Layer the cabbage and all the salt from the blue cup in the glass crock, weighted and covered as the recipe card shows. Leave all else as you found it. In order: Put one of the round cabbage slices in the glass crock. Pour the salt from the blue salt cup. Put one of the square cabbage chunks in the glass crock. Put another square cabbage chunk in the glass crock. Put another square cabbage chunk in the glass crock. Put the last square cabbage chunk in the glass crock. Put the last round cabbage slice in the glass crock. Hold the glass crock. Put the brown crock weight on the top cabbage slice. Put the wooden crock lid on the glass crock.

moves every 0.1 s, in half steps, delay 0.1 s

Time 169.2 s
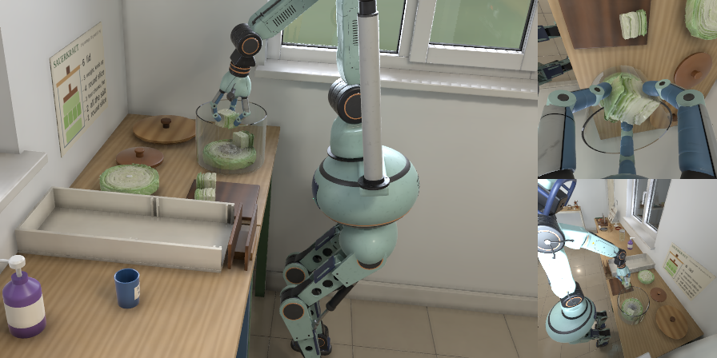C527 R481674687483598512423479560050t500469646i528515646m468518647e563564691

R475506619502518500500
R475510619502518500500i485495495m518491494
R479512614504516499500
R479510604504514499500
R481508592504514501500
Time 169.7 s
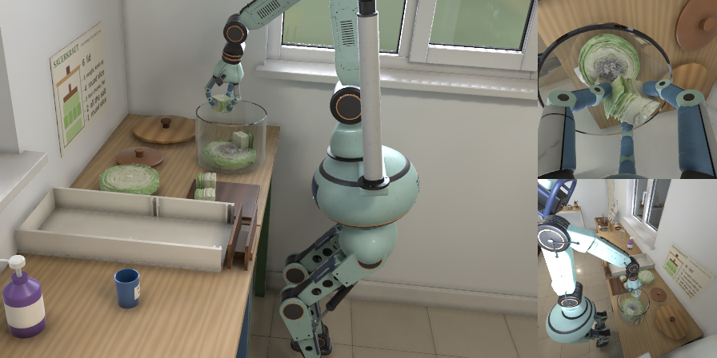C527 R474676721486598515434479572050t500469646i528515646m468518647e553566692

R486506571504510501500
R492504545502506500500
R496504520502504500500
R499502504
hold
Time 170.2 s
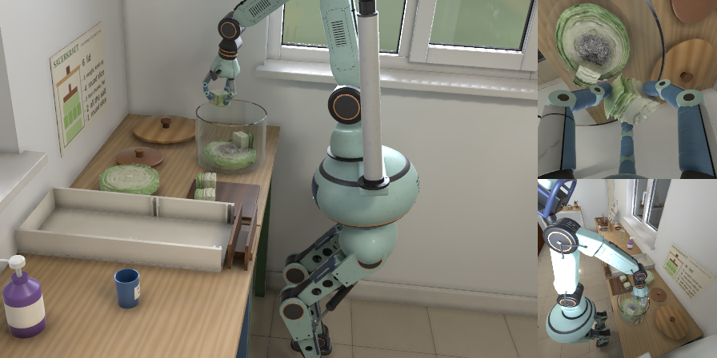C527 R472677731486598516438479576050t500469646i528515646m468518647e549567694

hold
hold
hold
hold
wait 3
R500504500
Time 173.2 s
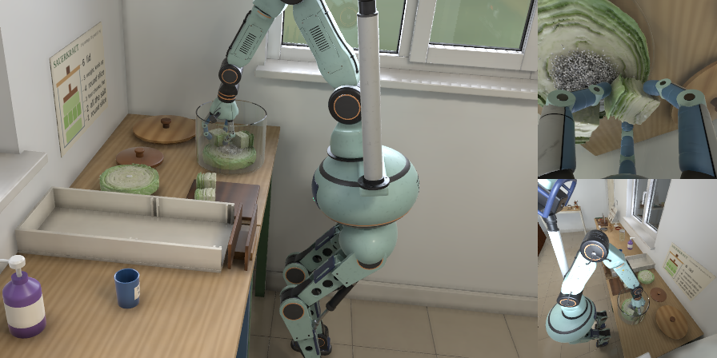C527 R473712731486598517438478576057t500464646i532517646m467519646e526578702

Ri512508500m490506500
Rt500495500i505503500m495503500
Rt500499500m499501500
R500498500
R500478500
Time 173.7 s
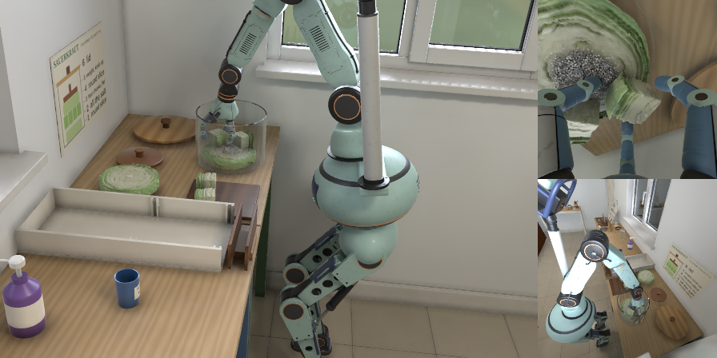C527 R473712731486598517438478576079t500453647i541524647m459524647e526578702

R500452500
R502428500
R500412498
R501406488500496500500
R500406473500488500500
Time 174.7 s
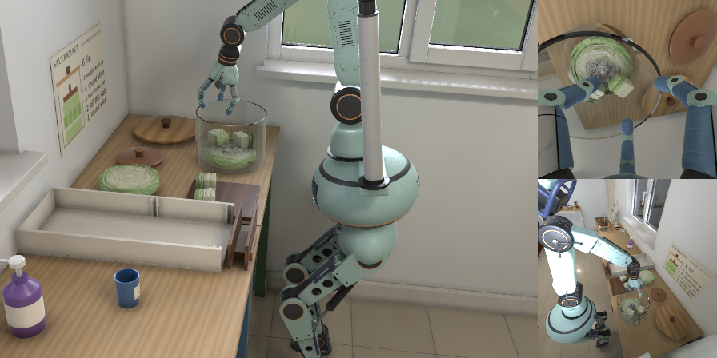C527 R471675710482597513421478556078t500453647i541524647m459524647e554566691

R492504381498462500500
R493522386498462500500
R494542390498460500500
R492568406498460500500
R494590425498460500500
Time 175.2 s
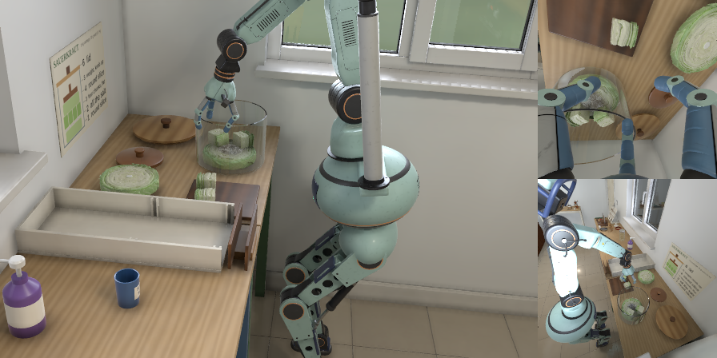C527 R469681679479597507405478524078t500453647i541524647m459524647e552566689

R497594442498464500500
R498592452498468500500
R499576469498478502500
R500558484498488502500
R500530492498494500500
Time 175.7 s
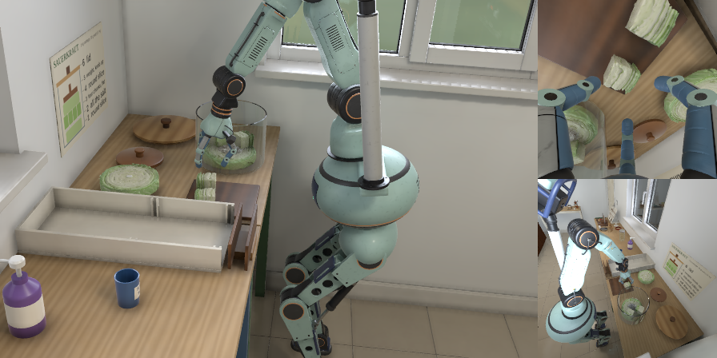C527 R468705666478598500402478497078t500453647i541524647m459524647e532573683

R501510496
hold
hold
R500518502
R499536504500502500500
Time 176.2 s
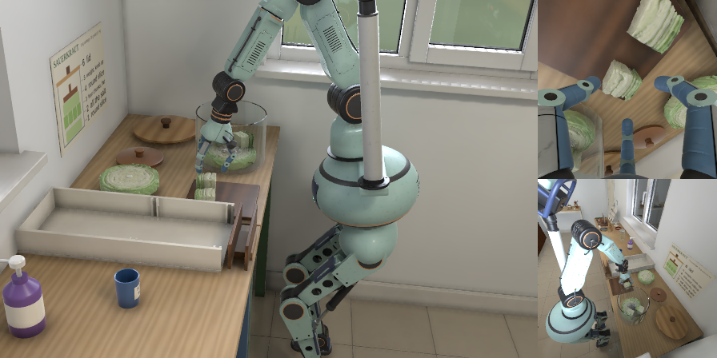C527 R468706665478598499402478496078t500453647i541524647m459524647e531574683

R497544503
R498544502
R500542500
R502536500
R502522500
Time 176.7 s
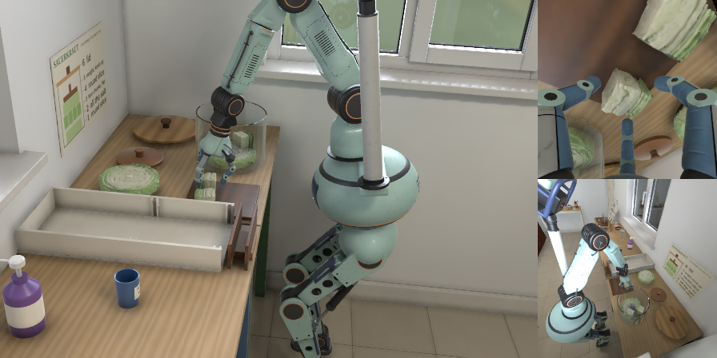C527 R468718666479598499402479497078t500453647i541524647m459524647e522579680

R500506500
hold
hold
Rt500512500i490494500m510494500
hold
Rt500512500i489494500m510494500
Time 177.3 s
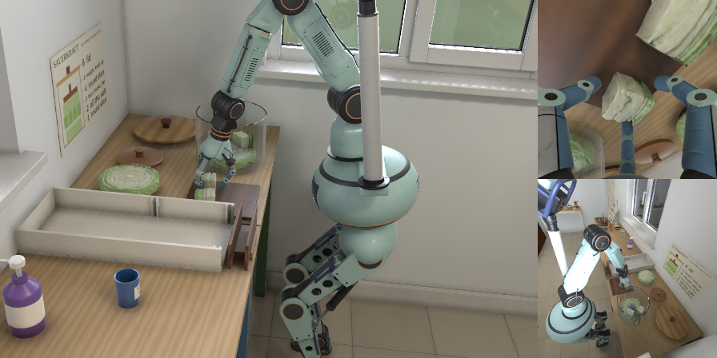C527 R468720666479598499402479497074t500455647i540523647m461523647e520581680

Rt500512500i489494500m504498500
Rt500512500i492496500m498501500
Rt500502499i495497499m505497499
Rt500504497i491495496m515491495
Rt500507496i485492493m523487492
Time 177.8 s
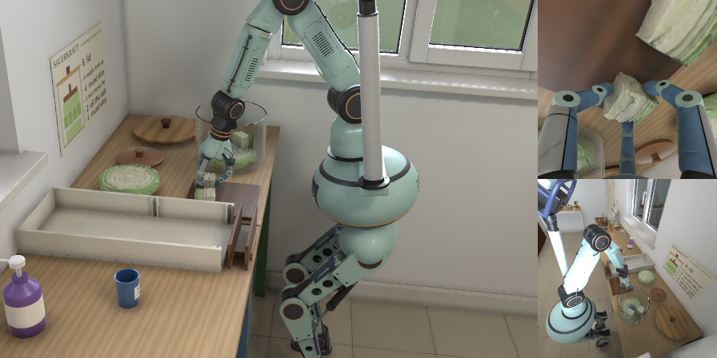C527 R468720666479598499402479497052t500470647i529516647m466519647e520581680

R500486500t500510496i484494493
R500458502i483496494m520491493
R502430511500494500500i483497495
R504408528500486500500
R505396542500478500500m519492494
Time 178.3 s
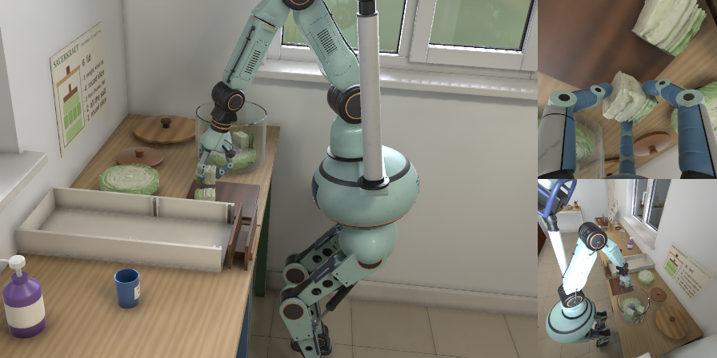C527 R468708668478598499403478493049t500470646i529514646m469517646e532573684

R505390552500470500500
R503386558500466500500
R505390561500468500500i483497494
R505404569502466498500
R506428583502466498500
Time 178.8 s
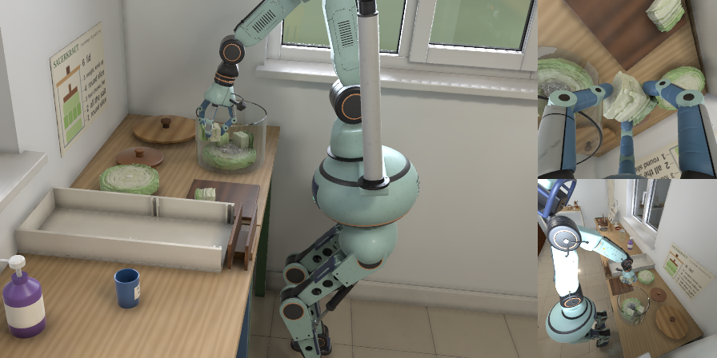C527 R470681681479597492408477469049t500470646i529515646m469517646e552566690

R507466596502466498500
R507508604502468498500t500508497i482497494
R505526597502474500500
R503528577502480500500
R506518548502488498500
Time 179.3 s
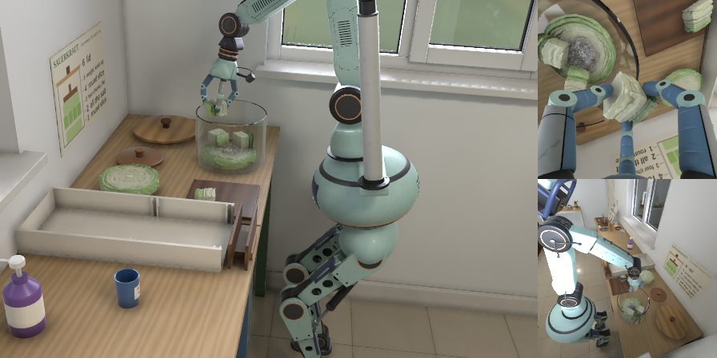C527 R471674706482597486421477443049t500471645i528516646m468517647e553566692

R503508521
hold
R500500500502500500500
Rt500507498i482498494m520493493
hold
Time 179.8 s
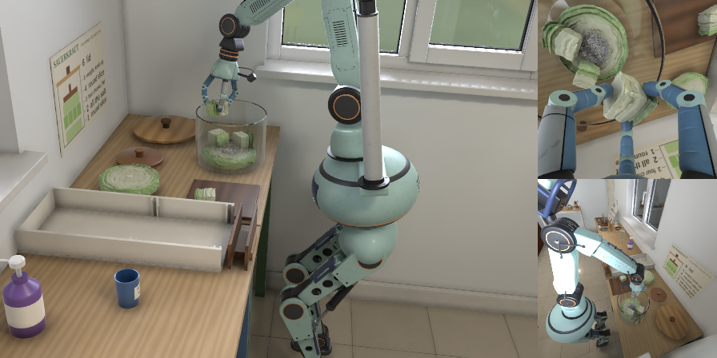C527 R472677712483598486425478438049t500471645i528516646m468517647e550567693

hold
Rt500506498
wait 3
Rm521493493
hold
Rt499505498
hold
hold
Rt499505499
Rt499505499m521494493
Rt499505499
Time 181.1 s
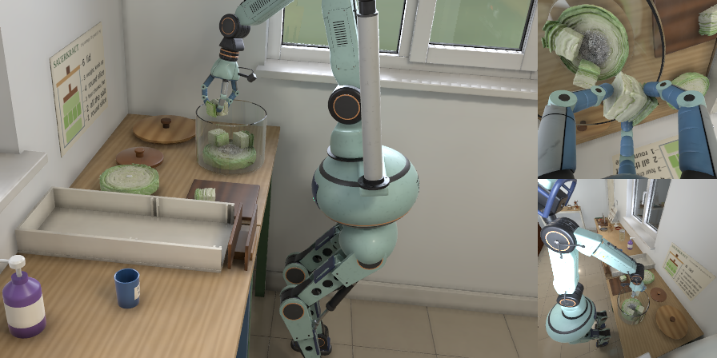C527 R472677712483598486424478438049t500471645i528517646m468518647e550567693

Ri483497495
hold
R500506500m522494493
R500528500
R500554500t499504499
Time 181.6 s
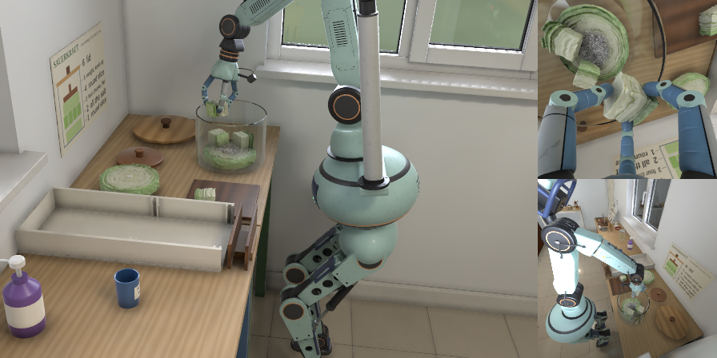C527 R472678712483598486425478438049t500471646i528517646m468518647e550567693

R500578500t499504499
R502594500t499504499
R502592500t499504498
R502578500t499504498
R502560500t499504499
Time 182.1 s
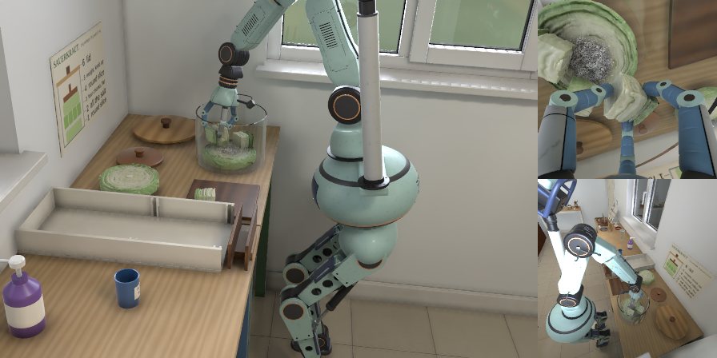C527 R472701712483598486424478438049t500471646i528517646m469519647e536572698

R500544500t499504499
R500536500t499504499
R502530500t499504499
R502516500t499504499
R500504500t499504499
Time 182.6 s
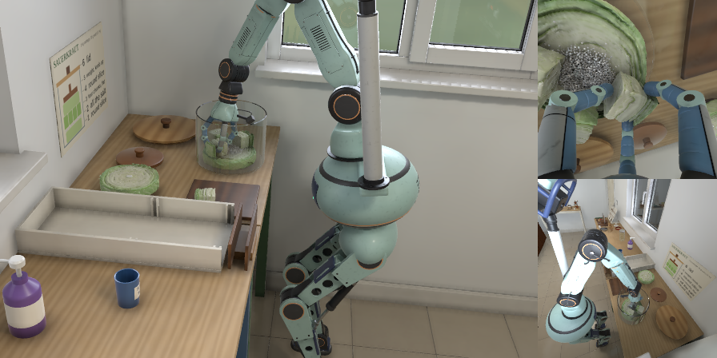C527 R473712712483598487424478438049t500471646i528517646m469519646e527577702

Rt500511496i483490493m520488493
hold
hold
Ri483492494
hold
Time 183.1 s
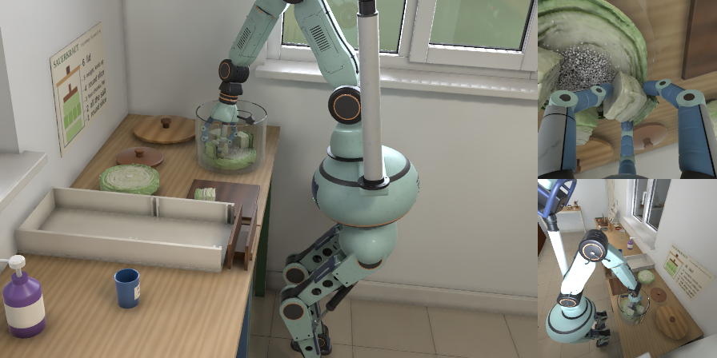C527 R473712712483598487424478438049t500471646i529515646m469518646e527577702

Rt500507498i486494496m516491495
Rt500497500i497500499m505497498
Rt500485501i508507501m494504500
Rt500483501i511509501m491506500
Rt500485500i512509500m490507500
Rt500493500i507505500m494504500
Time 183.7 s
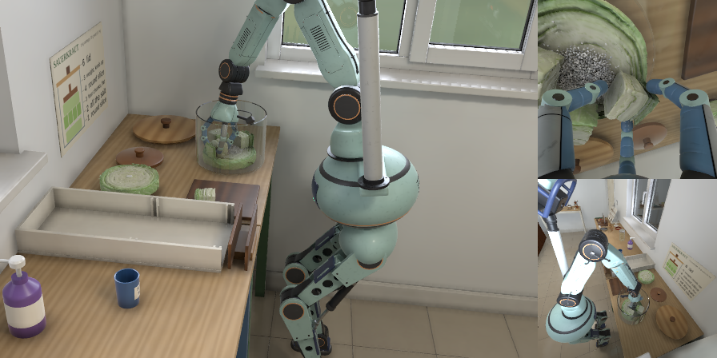C527 R473712712483598487424478438069t500457647i537521647m463521647e527577702

Rt500498500i502501500
hold
R500484500
R500458500
R502432500
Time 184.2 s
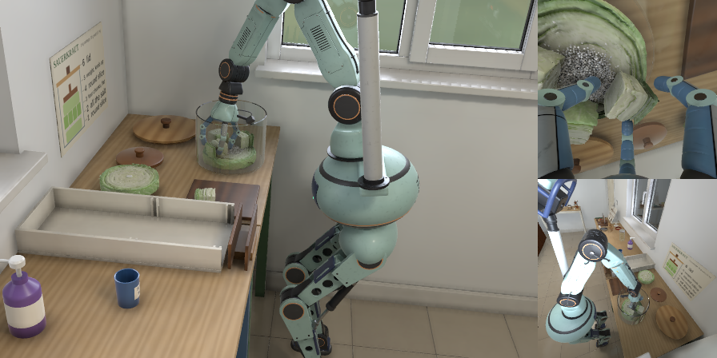C527 R473711712483598487424478438078t500453647i541523647m459524646e528576701

R502412500
R499402494500496500500
R500398484498490498500
R497404456498478498500
R494426425500466500500
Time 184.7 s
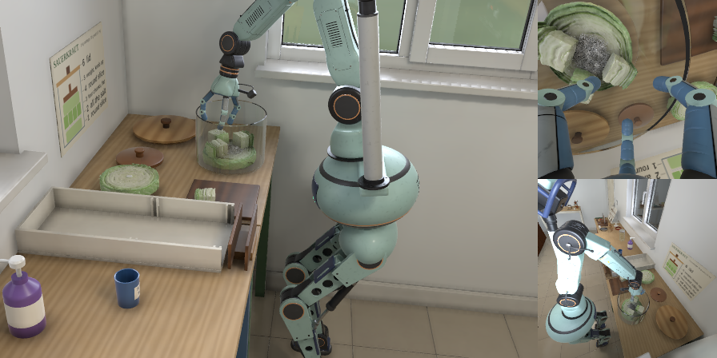C527 R473687710483598486427478436077t500453647i540523647m459524646e545568695

R492450398500460500500
R493476386498458500500
R492494379498458500500
R491506375498458500500
R492524379498458500500
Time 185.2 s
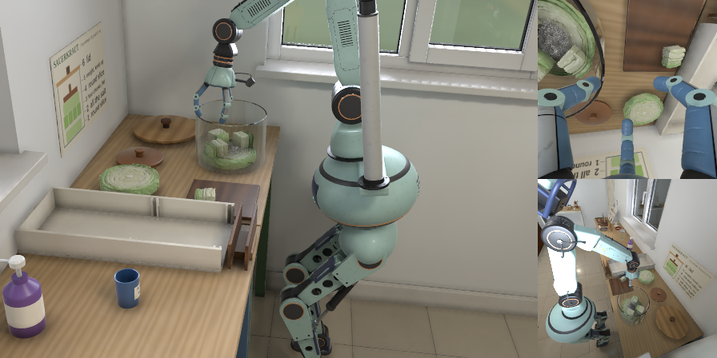C527 R471675680490598481457479412078t500453647i540523647m459524646e550567690

R493542384498458500500
R493562394498458500500
R494580406498458500500
R493588421496462501500
R495588431496466501500
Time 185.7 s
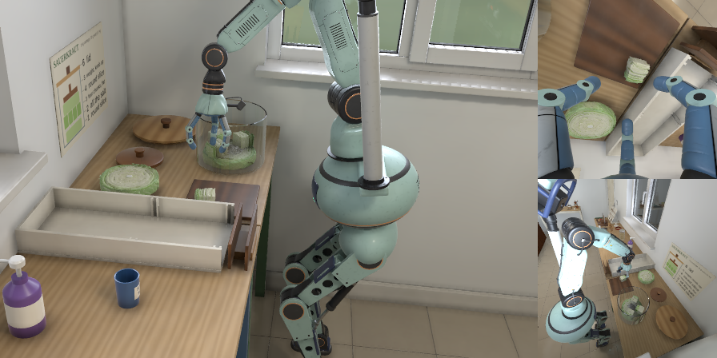C527 R469690651499598479494479402078t500453647i540523647m459524646e532573683

R497574450498474500500
R499562467500482500500
R500538484
R501516494498498502500
hold
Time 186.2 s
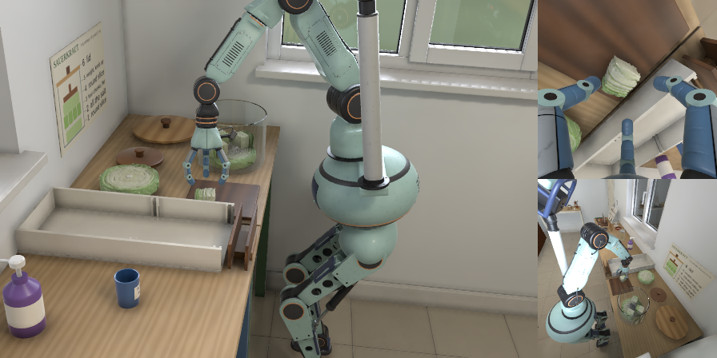C527 R469706642503598479511479403078t500453647i540523647m459524646e522580677

R500500500
Rt500499500i501501500m499500500
R500512502t500497500i503502500m498501500
R499528506500502500500
R499538506500504500500m498501500
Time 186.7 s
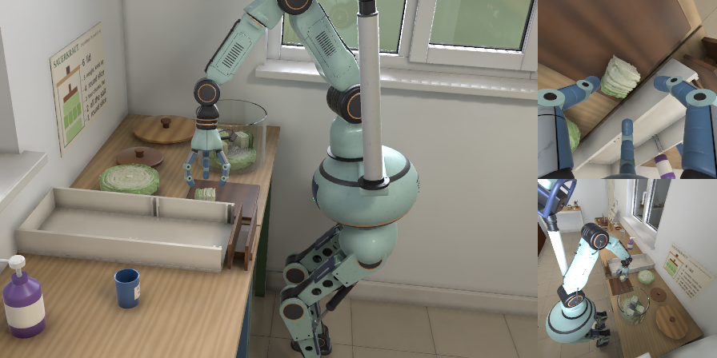C527 R469707642502598478511478403079t500452647i541524647m458524646e521580677

R499542504
R500544502
R500542500
R500528500
R500510500
